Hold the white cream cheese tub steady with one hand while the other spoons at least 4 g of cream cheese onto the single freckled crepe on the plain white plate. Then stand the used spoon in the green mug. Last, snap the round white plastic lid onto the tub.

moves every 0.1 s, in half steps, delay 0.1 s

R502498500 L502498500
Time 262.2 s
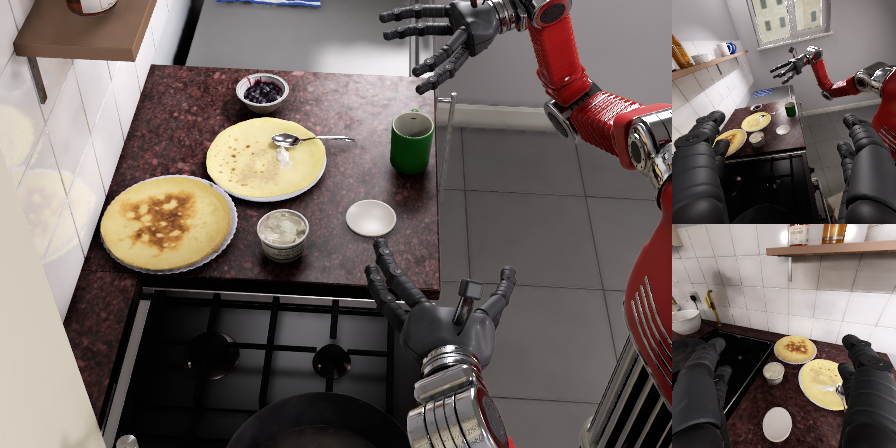C546 R532704536408524470470500595126t518426647i518574647m482574647r482426647e620762573 L534687407503522597597521492126t518574647i518426647m482426647r482574647e582738338

R502502500 L502502500
R500512500e487522493 L500514500e500516496
R500528500e479542489 L500528500e497530492
R498542500e479556489 L498544500e497544492
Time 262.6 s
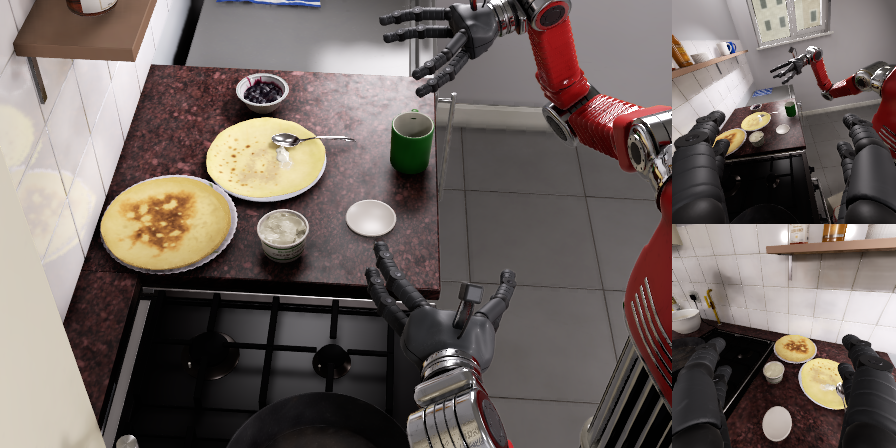C546 R532706536408524470469500595126t518426647i518574647m482574647r482426647e619763572 L534690407503522597597521492126t518574647i518426647m482426647r482574647e582739337

R498552500e485562485 L498552500e499552492
R502554500e489564485 L502554500e499556492
R502546500e487556491 L502546500e498552494
R502542500e488550495 L500544500e496550494
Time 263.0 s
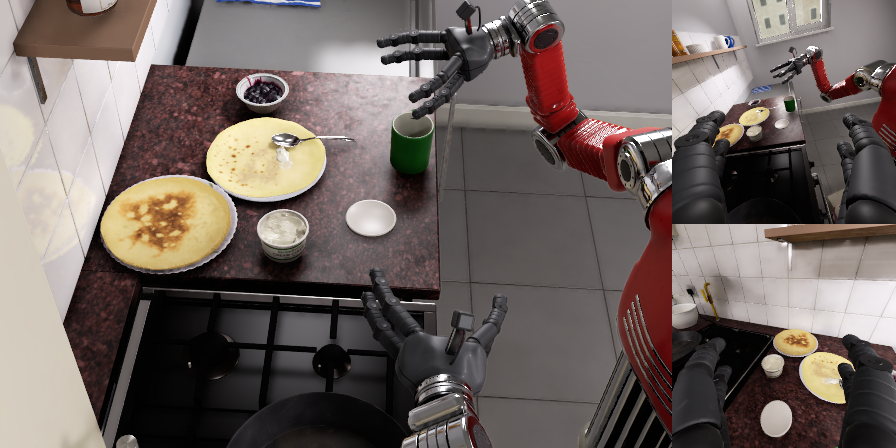C546 R531718536408524470469500595126t518426647i518574647m482574647r482426647e616776569 L533701407503522597597521492126t518574647i518426647m482426647r482574647e582750336

R500544500e487552493 L500544500e494550494
R502544500e488550495 L502540500e494548496
R502544500e488550495 L504542500e494550494
R502542502e488548495 L502542502e494550494
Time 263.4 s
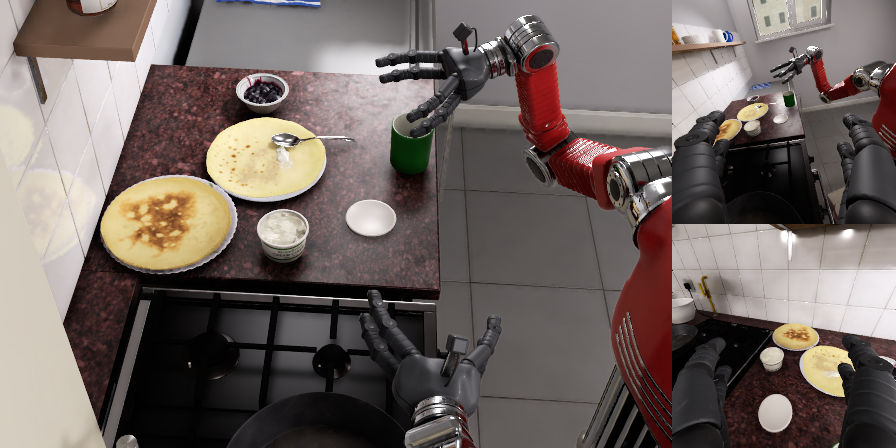C546 R531727536408524471470500595126t518426647i518574647m482574647r482426647e613787568 L533710407503522598597521492126t518574647i518426647m482426647r482574647e581760335

R502542502e487550493 L502542502e494550494
R504536500e484546497 L504536502e492546495
R504524500e482532503 L506522500e490536495
Re486516503
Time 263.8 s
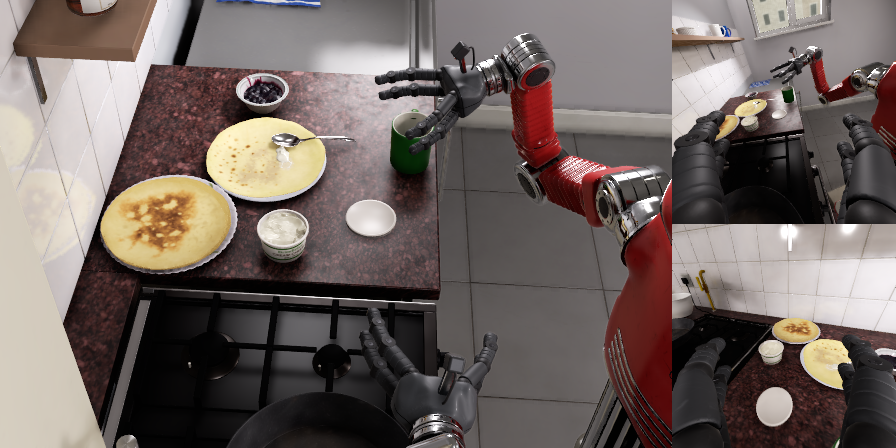C546 R531736536408524470469500595126t518426647i518574647m482574647r482426647e610798567 L533719407503522597597521492126t518574647i518426647m482426647r482574647e579770333

hold
L504496502
hold
hold
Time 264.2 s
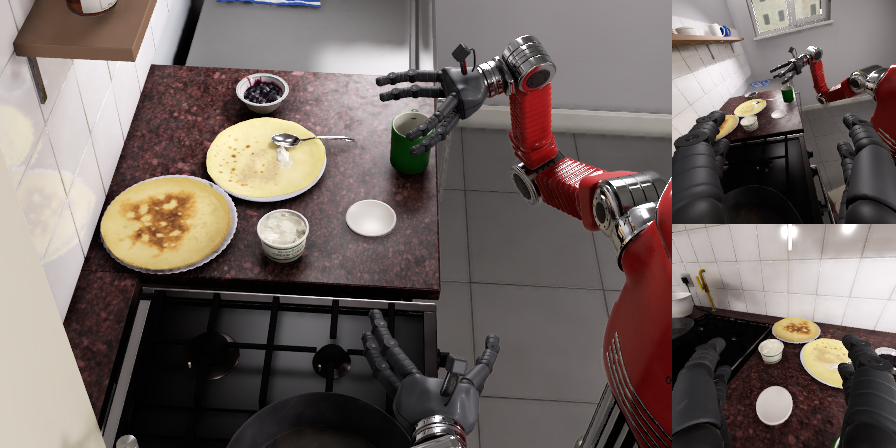C546 R532736536408524470469500595126t518426647i518574647m482574647r482426647e609799568 L534719407503522597597521492126t518574647i518426647m482426647r482574647e578772333

R490502505502500496500t500501500i500499500m500499500r500501500 L495502512500498500500t500499500i500501500m500501500r500499500
R477506510501502490500t500504500i500496500m500496500r500504500 L490506531500494498500t500495500i500505500m500505500r500495500
R453512517503504482500t500508500i500493500m500493500r500508500 L478514558500490496500t500492500i500508500m500508500r500492500
R436516524506504474500t500510500i500491500m500491500r500509500 L469520578498486496500t500490500i500510500m500510500r500490500
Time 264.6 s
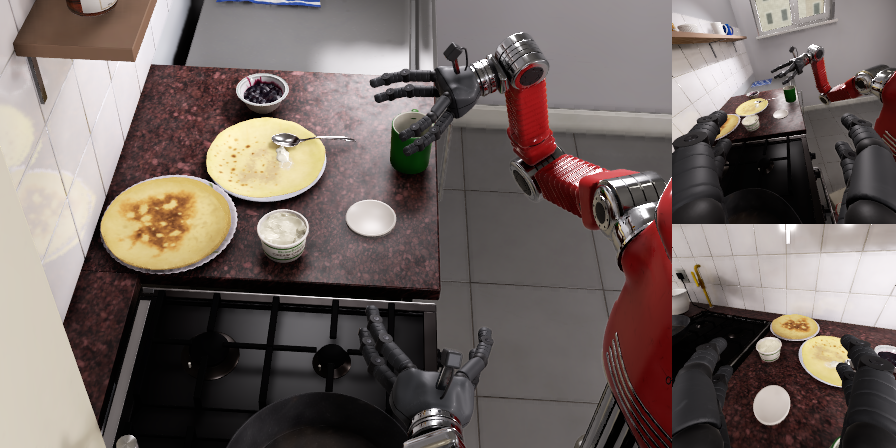C546 R528738538409529471470500595125t518429647i518571647m482571647r482429647e608797569 L532721412501522598598520495125t518570647i518430647m482430647r482570647e578773334

R426518529508504467500t500510500i500490500m500490500r500510500 L464524589498482494500t500496501i500507502m500507502r500493502
R426518531508506465500t500508500i500489500m500489500r500510500 L462524593500482494500t500484502i500525503m500525503r500475503
R428518533508506465500t500506500i500489500m500489500r500511500 L460526595500480494500t500503499i500501499m500501499r500499499
R434520537508506465500t500505500i500489500m500489500r500511500 L460526593498480494500t500502499
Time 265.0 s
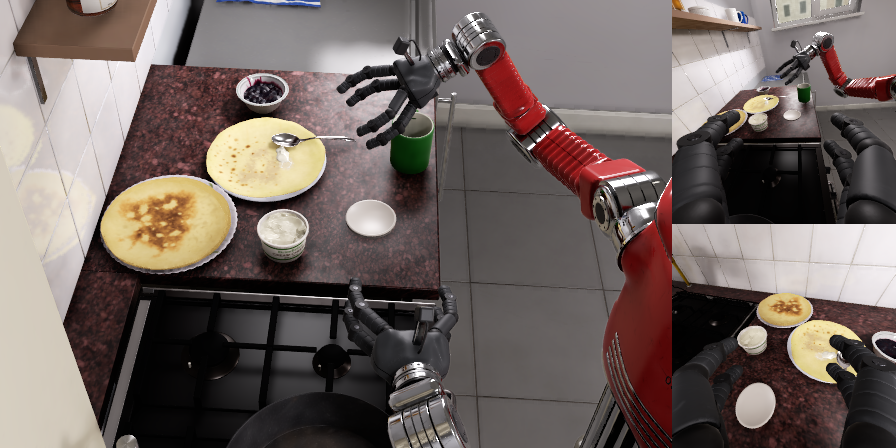C546 R513742544417551476474502596100t518442647i518558647m482558647r482442647e605781577 L524726430490523597598516506093t518557648i518447649m482447649r482553649e574774341

R444522538508506465500t500506500i500489500m500489500r500511500 L462526591498480494500t500496500i500505499m500505499r500495499
R456524537508506467500t500507500i500489500m500489500r500511500 L462528589500480494500t500500499i500495499m500495499r500505499
R465530540508506465500t500508500i500489500m500489500r500511500 L460534589500480494500
R473534542508506465500t500508500i500489500m500489500r500511500 L462536587498480496500t500504499
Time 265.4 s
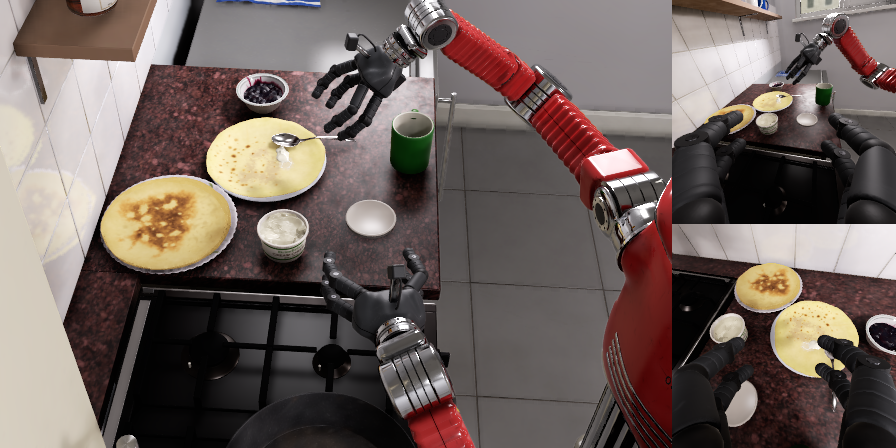C546 R502749552432571482478503598078t518450647i518544647m482544647r482456647e602761581 L515733449478525594597512520100t518559647i518443648m482443648r482557648e570774350

R483538543508506465500t500508500i500489500m500489500r500511500 L462540585498480494500
R491542545508506465500t500508500i500489500m500489500r500511500 L464546583498478494500e490510557
R501546546508506465500t500508500i500488500m500488500r500512500 L463550579498478494500
R509548547508506465500t500509500i500488500m500488500r500512500 L463554581500478494500
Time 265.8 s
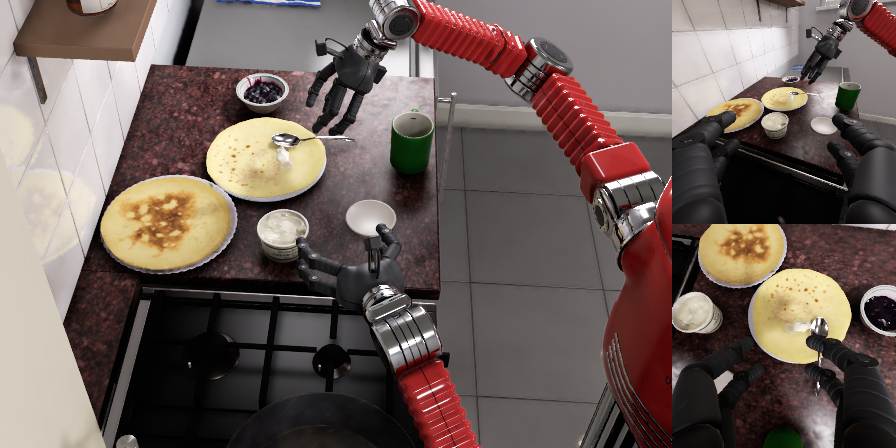C546 R499758561452587489483503599055t518460647i518531647m482531647r482469647e599746581 L507742467466528590594508533108t518562647i518438647m482438647r482562647e568774361

R515548549508506465500t500510499i500494499m500494499r500506499 L463558577499478492500
R519544549510506467500t500511499i500496499m500496499r500504499 L465564573497476492500
R521538545508506467500t500511500 L465566569498476494500
R521534541506504470500t500503499i500493498m500493498r500507498 L467568568498476494500
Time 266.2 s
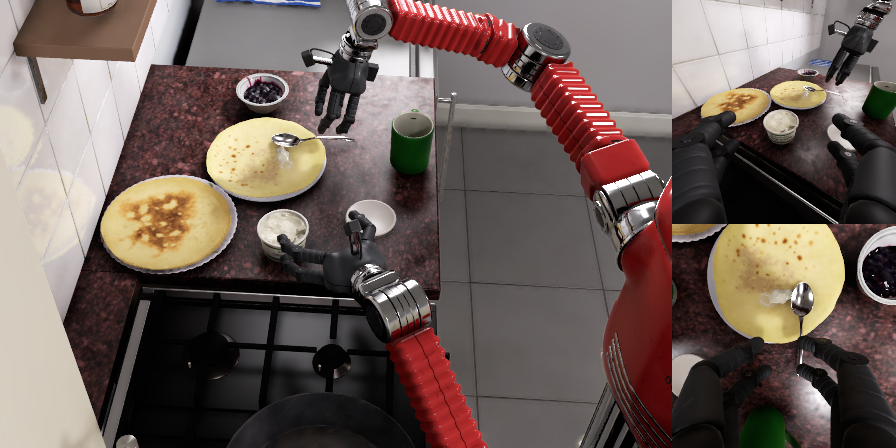C546 R503769572475597496488501599033t518473646i518522646m482522646r482478646e596737580 L499755483453532583588504548108t518562647i518438647m482438647r482562647e567777374

R516522531504504478500t500513496i500477492m500477492r500523492 L470566564497478492500
R509512521505502486500t500502501i500500501m500500501r500500501 L474560560497478492500e504500556
R507502510t500505499i500496499m500496499r500504499 L481544543500484496500e498486532
Rt500497502i500512504m500512504r500488504 L488526527500490498500e495480514
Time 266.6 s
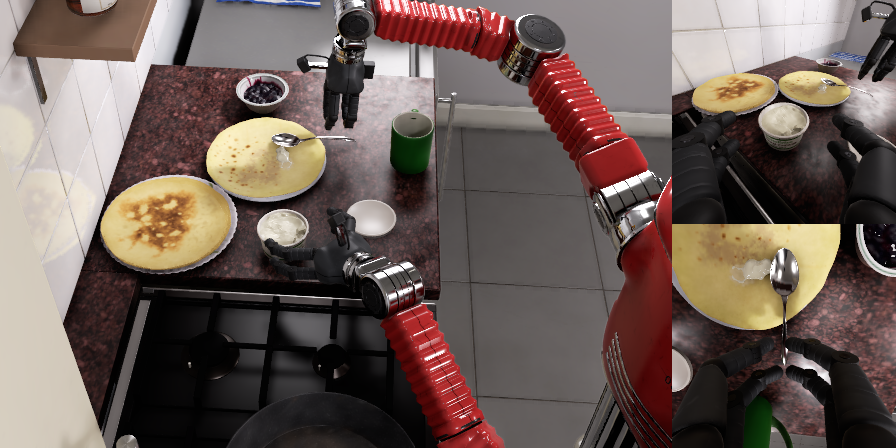C546 R506773578489599499490500600015t518481646i518512644m482512644r482488644e593731577 L492769496443535574579500561108t518562647i518438647m482438647r482562647e568778387

L495512510e496486504
hold
hold
hold
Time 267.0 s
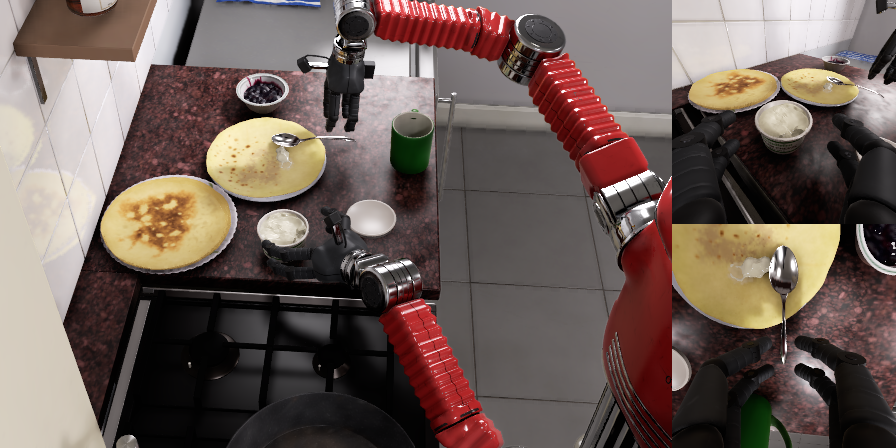C546 R506773578489599499490500600025t518479647i518520647m482520647r482480647e593731577 L491772498441536573578500563108t518562647i518438647m482438647r482562647e567776389

hold
hold
L502494500
R502496502 L502494500500498500500
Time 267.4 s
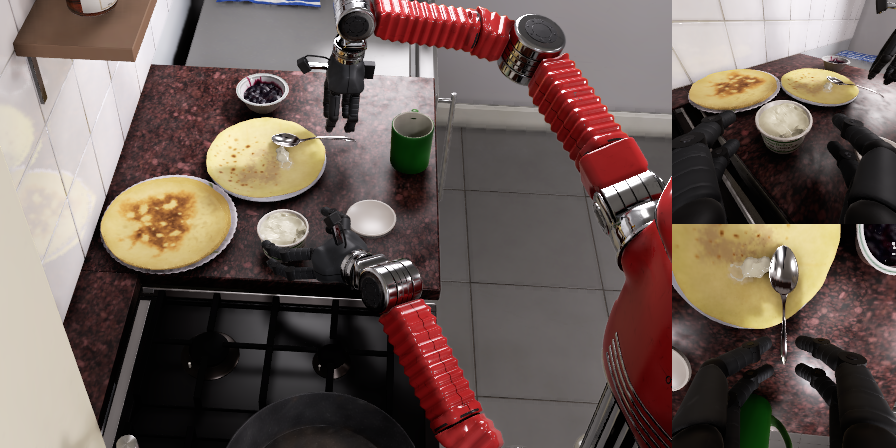C546 R506773578489599499490500600025t518479647i518521647m482521647r482479647e593731577 L491772498441536573578500563108t518562647i518438647m482438647r482562647e567776389

hold
hold
R502496500
hold
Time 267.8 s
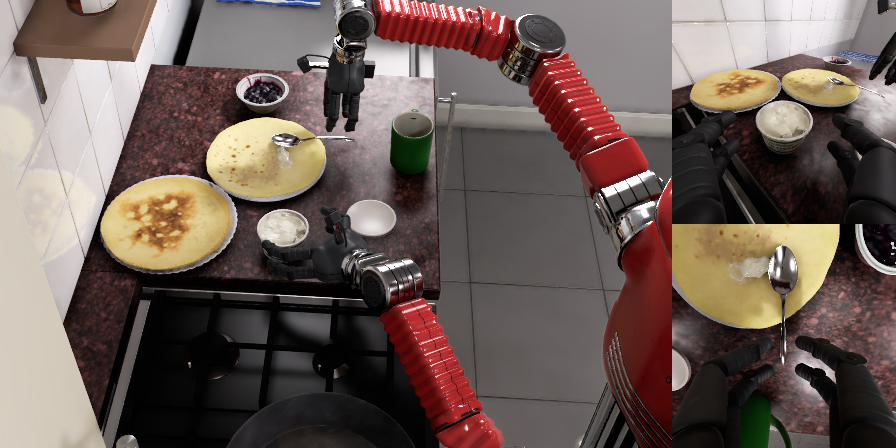C546 R506773578489599499490500600025t518479647i518521647m482521647r482479647e593731577 L491771498441536572577500564108t518562647i518438647m482438647r482562647e567776389

R502500500t500501500i500499500m500499500r500501500 L502498502t500495500i500503500m500503500r500497500
R502506500500502500500t500503499i500495499m500495499r500505499 L498500506t500493500i500505500m500505500r500495500
R502516500t500501500i500498500m500498500r500501500 L493508511
R502526500500502500500t500502499i500497499m500497499r500503499 L489516515t500498500i500505500m500505500r500495500
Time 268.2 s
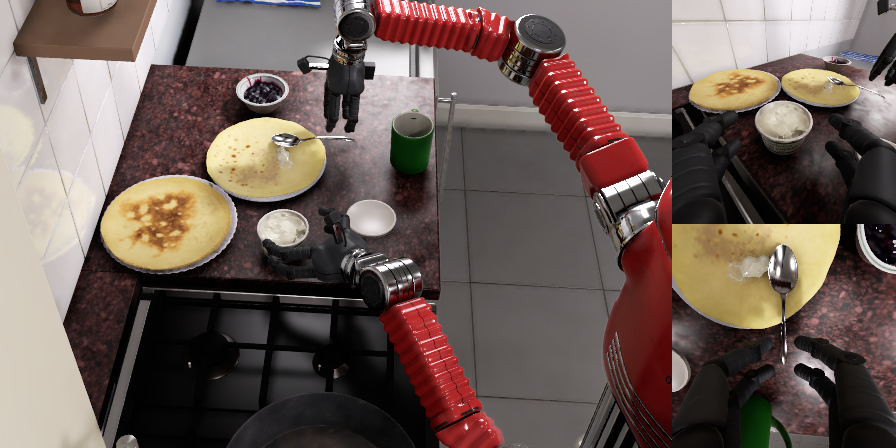C546 R506774578489599499491500600021t518481646i518518646m482518646r482481646e593732578 L490772499441536572577500564099t518556647i518441647m482441647r482559647e567776390

R500534500500502500500t500503500i500497499m500497499r500503499 L485522519i500503500m500503500r500497500
R500536498500502500500t500500501i500501500m500501500r500500501 L482526525t500502500i500503500m500503500r500497500e498484522
R502530498500502500500t500499501r500499501 L480526525t500499500i500505500m500505500r500495500e496478522
R502522500i500502501m500502501 L481522521t500499500i500501500m500501500r500499500
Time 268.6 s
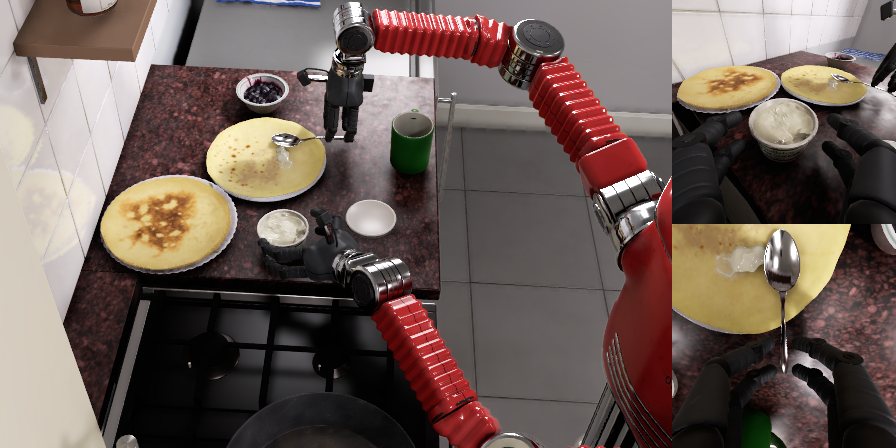C546 R506782577490599500492500600019t518482647i518517646m482517646r482483646e593735578 L487777503441536572577500564095t518556647i518445647m482445647r482555647e567774394

R502510500498502500500 L487518519i500499500m500499500r500501500
R502502500 L493510513
R502498500500500500500 L496504506e498488506
Le498488500
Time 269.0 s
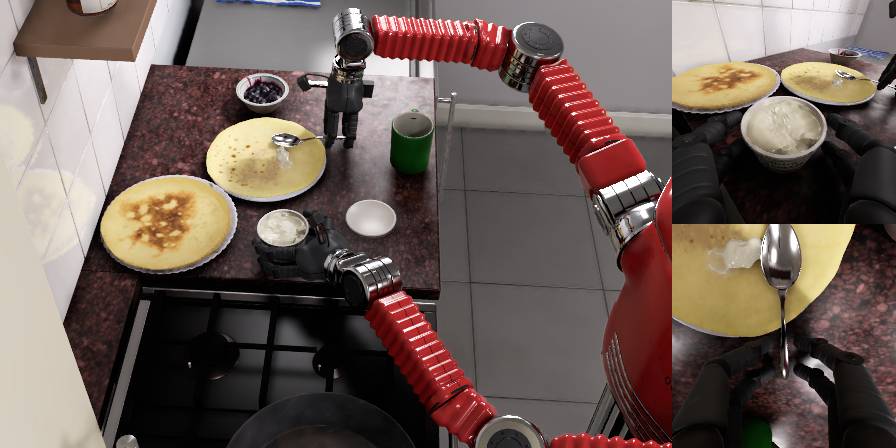C546 R506784577490599499493501600021t518481647i518519647m482519647r482482647e594736579 L484781507441536572577500564093t518555647i518446647m482446647r482554647e568772399

hold
hold
hold
hold
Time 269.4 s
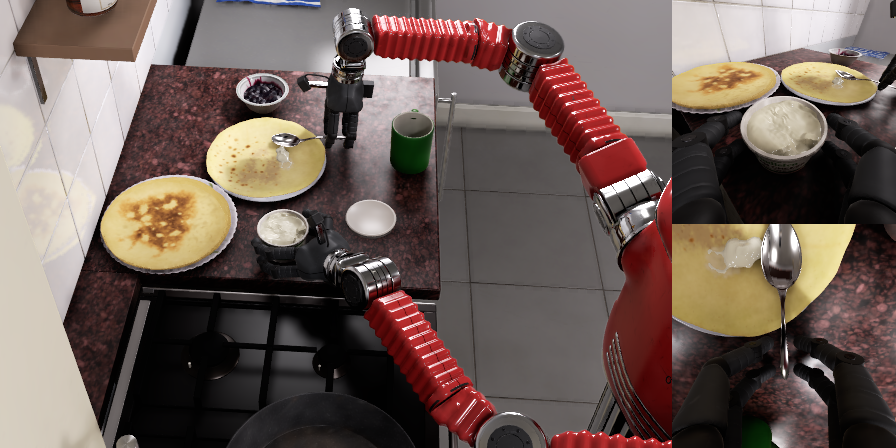C546 R506784577490599499493500600021t518481647i518519647m482519647r482482647e594736579 L484781507441536572577500564093t518555647i518446647m482446647r482554647e567771399

R502498500
R500500500
R500504500
R500506500
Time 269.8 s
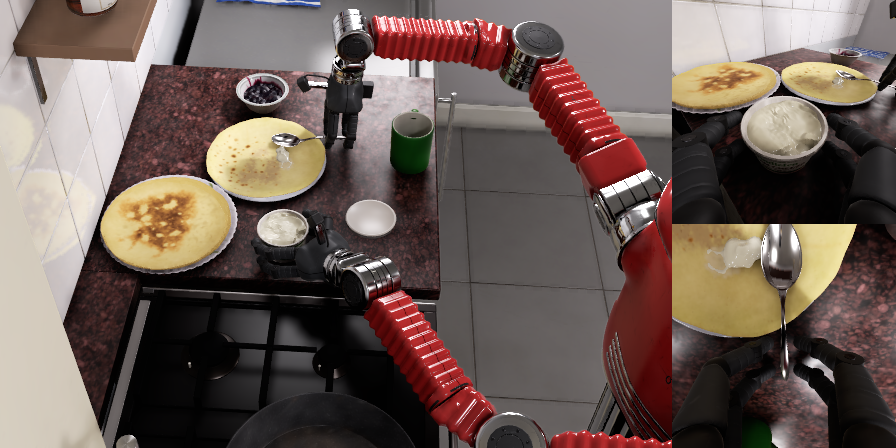C546 R506785577490599499493500600021t518481647i518519647m482519647r482482647e594736579 L484781507441536572577500564093t518555647i518446647m482446647r482554647e567771399

R502506502
R502498500
Rr500499500
hold
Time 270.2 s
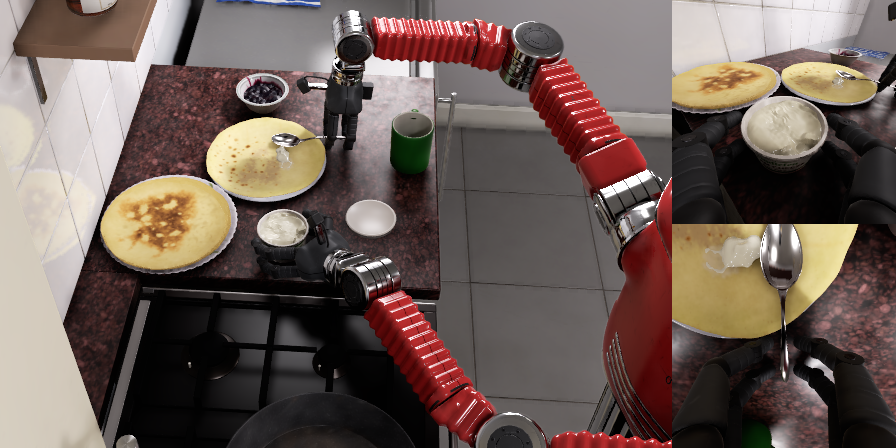C546 R506785577490599499493500600021t518481647i518519647m482519647r482482647e593736579 L484781507441536572577500564093t518555647i518446647m482446647r482554647e567771399

hold
hold
hold
R502492502 L500500500t500499500i500501500m500501500r500499500
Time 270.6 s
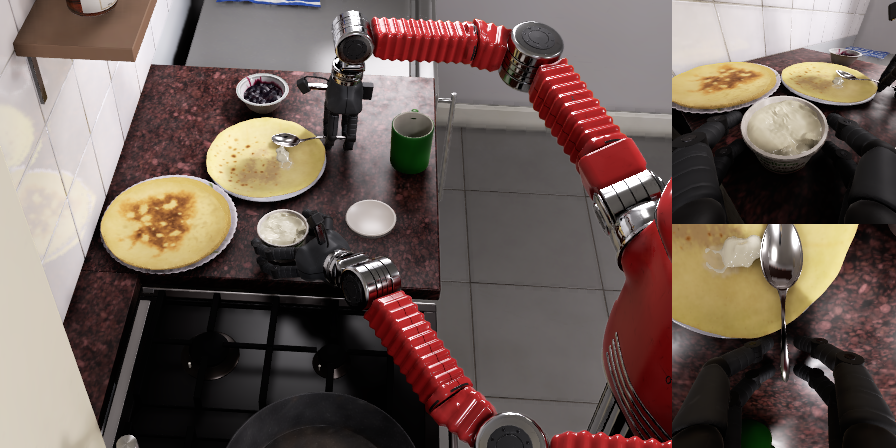C546 R506785577490599499493500600021t518481647i518519647m482519647r482482647e594736579 L484781507441536572577500564093t518555647i518446647m482446647r482554647e567771399

R502488504t500502500i500498500m500498500r500502500 L500502500t500495500i500504500m500504500r500496500
Rt500506500i500495500m500495500r500505500 Lt500492500i500507500m500507500r500493500
Ri500495500m500495500 Lt500490500i500510500m500510500r500490500
Rt500506500i500495500m500495500r500505500 Lt500499500i500504500m500504500r500496500
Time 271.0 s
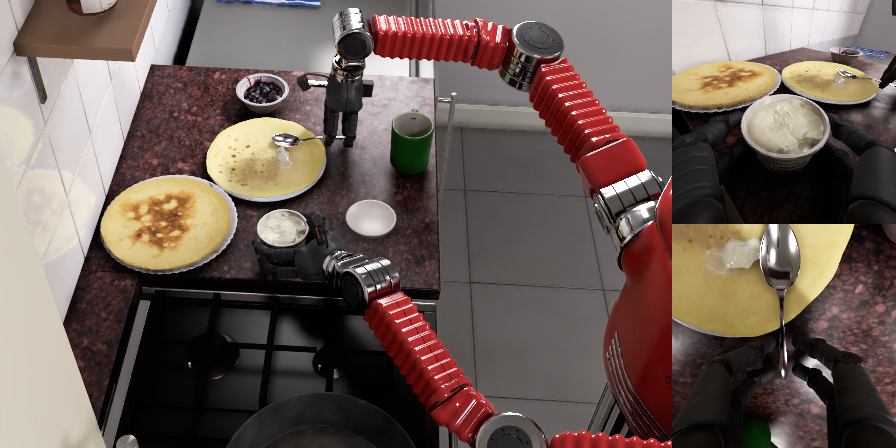C546 R506784578490599499493500600014t518485647i518516647m482516647r482484647e594736578 L484782506441536572577500564083t518549647i518450647m482450647r482550647e567771399

Rt500506500i500495500m500495500r500505500
Rt500505500i500495500m500495500r500505500 Lt500499500i500504500m500502500r500498500
Rt500506500i500495500m500497500r500505500 Lt500497500m500503500r500497500
Rt500504498i500495498m500494498r500505498 Li500504500
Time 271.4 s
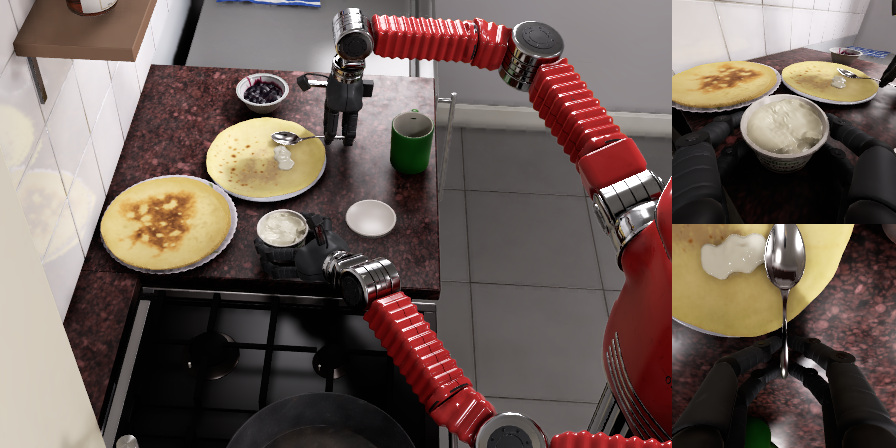C546 R506784578490599499493500600005t518491647i518512647m482512647r482488647e594736578 L484782506441536572577500564079t518549647i518453647m482454647r482546647e567771399

Rt500510495i500485493m500485493r500514493 Lt500496500i500505500m500503500r500496500
Rt500515491i500477487m500476487r500522488 Lt500496500i500506500m500503500
Rt500517491i500475486m500475486r500523487 Lt500496500
Rt500515492m500482491
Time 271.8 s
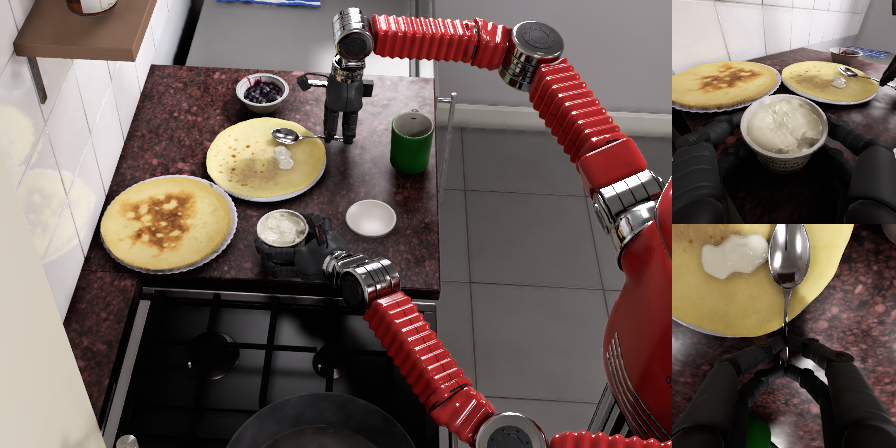C546 R506784578490599499493500600000t518496645i518508645m482506645r482492646e594736578 L484782506441536572577500564077t518547647i518454647m482457647r482543647e567771399

Ri500480489m500481490
hold
hold
hold
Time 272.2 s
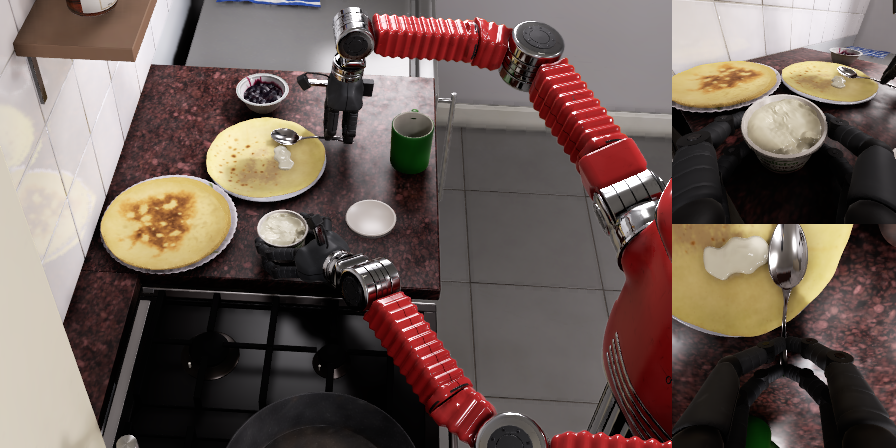C546 R506784578489599499493500600000t518497644i518507645m482506645r482492646e594736579 L484782506441536572577500564076t518547647i518455647m482457647r482543647e567771399

hold
hold
hold
hold
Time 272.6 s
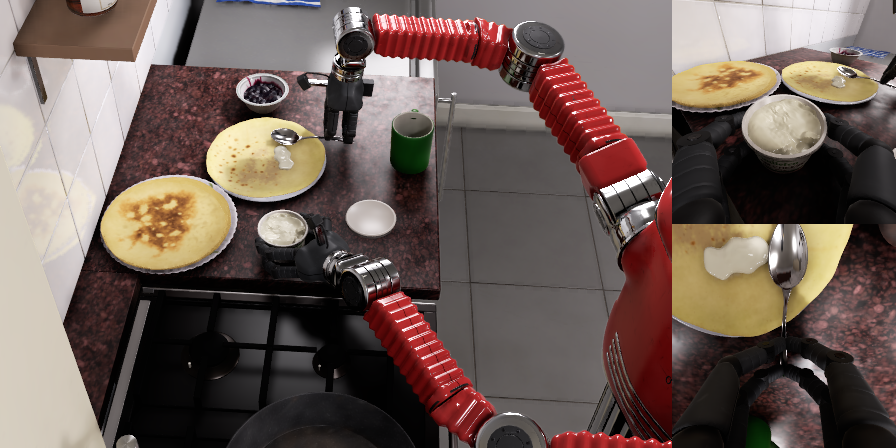C546 R506784578489599499493500600000t518497644i518507645m482506645r482492646e594736579 L484782506441536572577500564075t518546647i518455647m482458647r482542647e567771399

hold
R502502500t500509495i500482491m500484491r500518490
R500504500t500500499i500493497m500495497r500507496
R502506500t500489502i500506501m500507501r500494500
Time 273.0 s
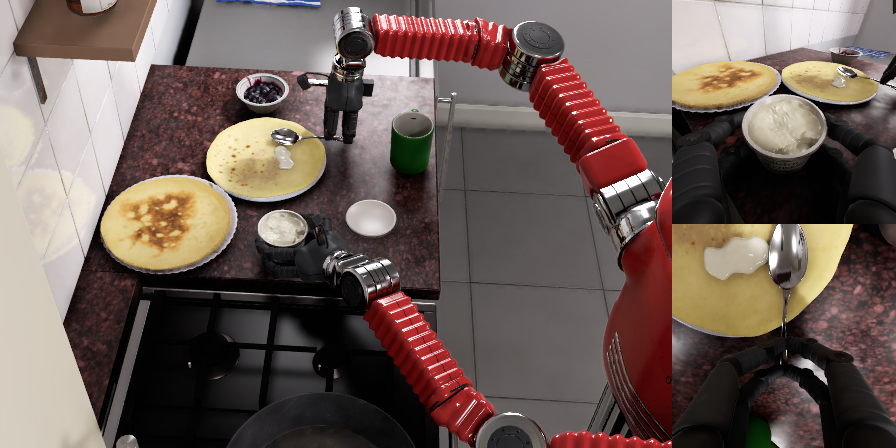C546 R506784578489599499493500600000t518496644i518507645m482506645r482492646e594736579 L484782506441536572577500564075t518546647i518455647m482458647r482542647e567771399

R502508500t500486503i500511502m500512502r500490501
Rt500486503m500514503r500488502
Rr500493501
Rt500498500m500503500
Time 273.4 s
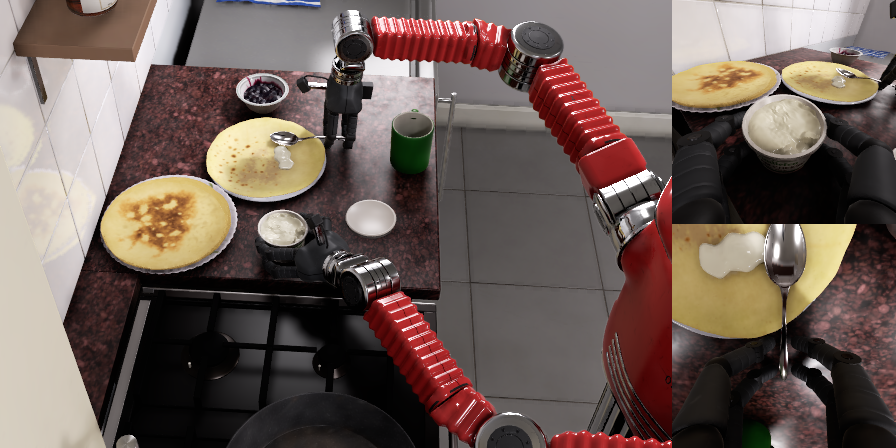C546 R506785578490599499493500600019t518482647i518517646m482518647r482482646e594736579 L484782507441536572577500564074t518546647i518455647m482458647r482542647e567771399

hold
hold
Ri500499500
R500494500500504500500t500502499i500497499m500498499r500502499
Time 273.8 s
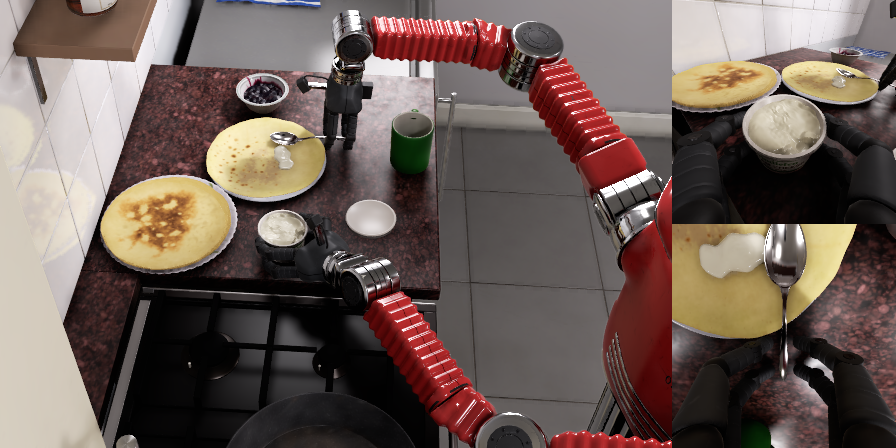C546 R506785578490599499493500600021t518481647i518518647m482519646r482481646e593736578 L484782506441536572577500564074t518546647i518456647m482458647r482542647e567771399

R496492500500506500500t500506498i500491497m500492497r500509497
R496494500500506500500t500503500i500497500m500498500r500502500
R500496500t500503501i500497501m500498501r500502501
Rt500502501i500498502m500499502r500501502
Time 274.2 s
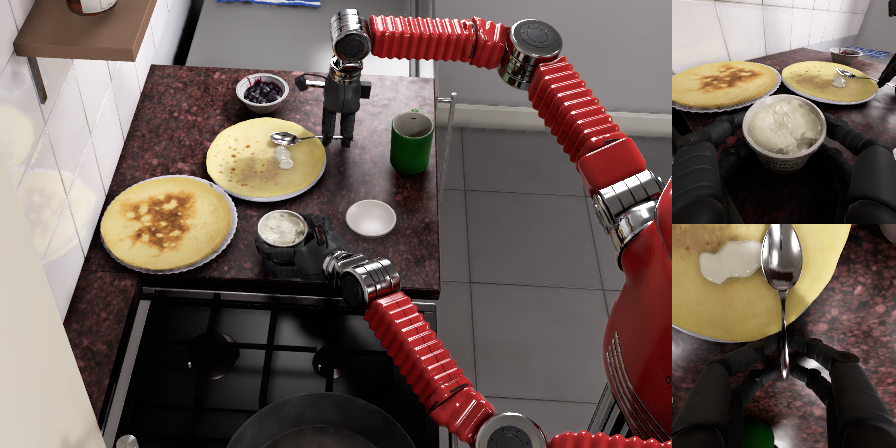C546 R505785578490599499497500600012t518485646i518513646m482515645r482486645e593734578 L484782506441536572577500564074t518546647i518456647m482458647r482542647e567771399

Rt500504501i500496501m500497501r500503501
Rt500505500i500495500m500496500r500504500
Rt500505500i500494500m500495500r500505500
Rt500501500i500498500m500495500r500505500
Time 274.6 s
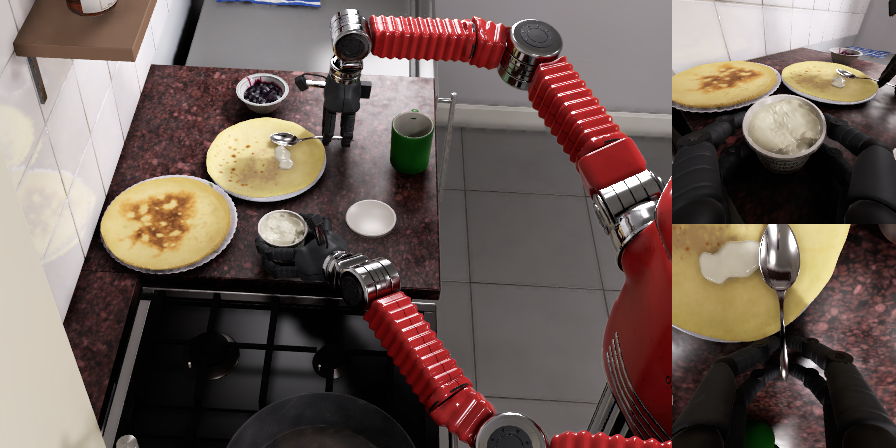C546 R505784578490599499497500600005t518489647i518510647m482513647r482488647e593734578 L484782506441536572577500564074t518546647i518456647m482458647r482542647e567771399

R502498500t500506497i500490495m500491496r500509496
Rt500513494i500481490m500483491r500517491
Rt500518490i500475485m500476486r500524486
Rt500517491i500476487m500477488
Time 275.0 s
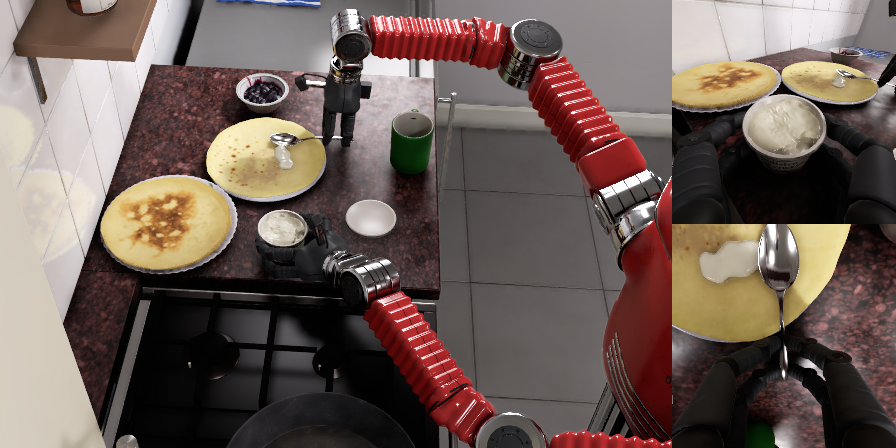C546 R505784578490599499497500600002t518490647i518508647m482511646r482489646e593734578 L484782506441536572577500564074t518546647i518456647m482458647r482542647e567771399

Rr500523488
hold
hold
hold
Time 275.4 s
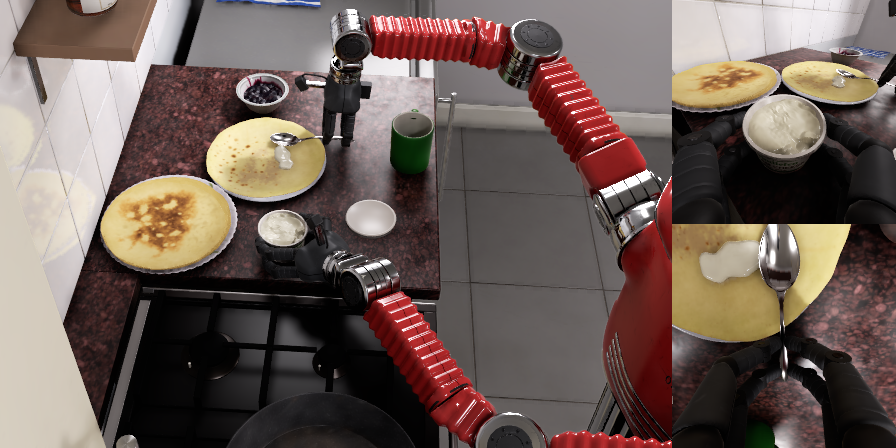C546 R505785578490599499497500600001t519491646i518508646m482510646r482490646e593734578 L484782506441536572577500564074t518546647i518456647m482458647r482542647e567771399

hold
hold
hold
hold
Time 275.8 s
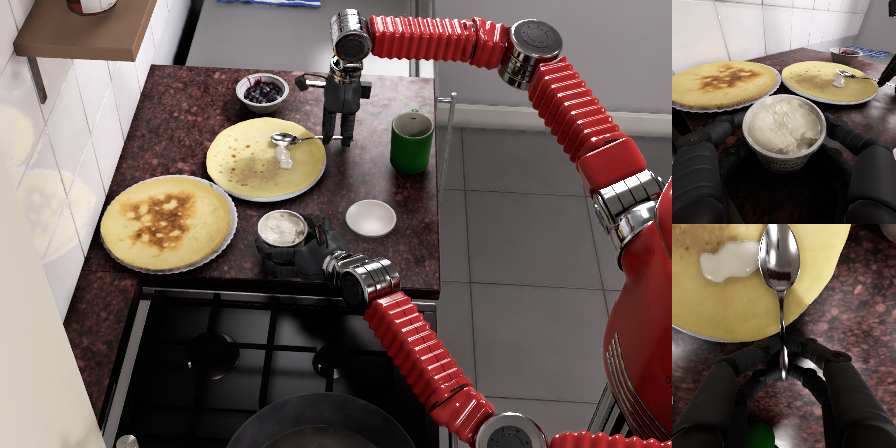C546 R505785578490599499497500600001t519491646i518508646m482510646r482490646e593734578 L484782506441536572577500564074t518546647i518456647m482458647r482542647e567771399

hold
hold
hold
hold
